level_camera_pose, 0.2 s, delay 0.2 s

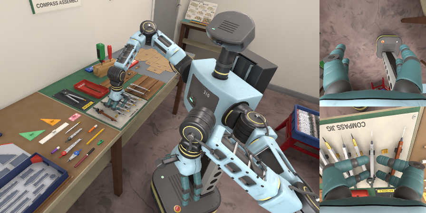R -158 696 821, 0 100 2, -53 2 -85, 12, tips 19 -14 109, 19 14 109, -19 14 109, -19 -14 109. L 117 507 302, 0 100 0, -39 0 92, 112, tips 19 66 131, 19 -66 131, -19 -66 131, -19 66 131. Base. Camera 731, 7 62 78, 99 -11 0
R461674455500600502447502415012t500500500i500500500m500500500r500500500 L529627325500600500461500592112t500500500i500500500m500500500r500500500 B500500500

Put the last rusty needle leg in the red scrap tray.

R454676441500600500446500416012
